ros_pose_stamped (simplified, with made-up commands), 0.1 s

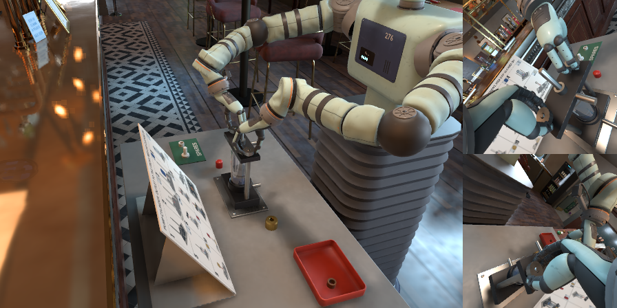R 481 -64 210, 0 1 -100, -45 89 1, 22, tips 14 22 104, 21 57 105, 5 56 106. L 479 60 211, -1 0 -100, -93 37 1, 22, tips 13 -23 104, 20 -57 105, 4 -57 105. Base. Camera 783 818 750, -26 -78 -56, -95 31 1
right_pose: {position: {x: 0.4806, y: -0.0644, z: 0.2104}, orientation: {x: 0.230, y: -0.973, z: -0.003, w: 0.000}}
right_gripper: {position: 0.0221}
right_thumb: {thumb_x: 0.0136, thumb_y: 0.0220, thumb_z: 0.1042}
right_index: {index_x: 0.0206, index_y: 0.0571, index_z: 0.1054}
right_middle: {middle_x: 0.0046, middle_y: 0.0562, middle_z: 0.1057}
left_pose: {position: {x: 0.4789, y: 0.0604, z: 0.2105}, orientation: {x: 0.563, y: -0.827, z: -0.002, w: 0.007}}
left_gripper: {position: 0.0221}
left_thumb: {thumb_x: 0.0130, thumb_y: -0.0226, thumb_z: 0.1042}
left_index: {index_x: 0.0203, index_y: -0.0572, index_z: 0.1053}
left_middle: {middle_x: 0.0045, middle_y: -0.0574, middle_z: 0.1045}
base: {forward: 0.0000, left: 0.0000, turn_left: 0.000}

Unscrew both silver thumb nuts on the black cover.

right_pose: {position: {x: 0.4808, y: -0.0643, z: 0.2108}, orientation: {x: 0.439, y: -0.898, z: 0.001, w: 0.000}}
right_gripper: {position: 0.0072}
right_thumb: {thumb_x: 0.0139, thumb_y: 0.0388, thumb_z: 0.0992}
right_index: {index_x: 0.0191, index_y: 0.0477, index_z: 0.1029}
right_middle: {middle_x: 0.0048, middle_y: 0.0458, middle_z: 0.1020}
left_pose: {position: {x: 0.4797, y: 0.0611, z: 0.2109}, orientation: {x: 0.734, y: -0.679, z: -0.001, w: 0.003}}
left_gripper: {position: 0.0074}
left_thumb: {thumb_x: 0.0147, thumb_y: -0.0391, thumb_z: 0.0984}
left_index: {index_x: 0.0183, index_y: -0.0467, index_z: 0.1025}
left_middle: {middle_x: 0.0045, middle_y: -0.0491, middle_z: 0.1016}
base: {forward: 0.0000, left: 0.0002, turn_left: 0.000}
